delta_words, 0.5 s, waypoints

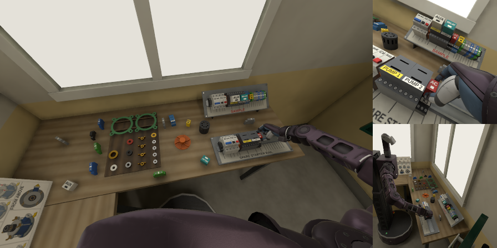R 370 597 331, -33 94 -5, -17 -1 98, 13, tips 16 20 104, 13 52 105, 6 38 53, -9 36 47, -19 35 43. Base. Camera 666, 0 83 56, 100 0 0

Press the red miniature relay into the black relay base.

R down 14 near 2 tipnear 1 close 13t500534486i507468483m500500500r500500501l500500500 B500500500
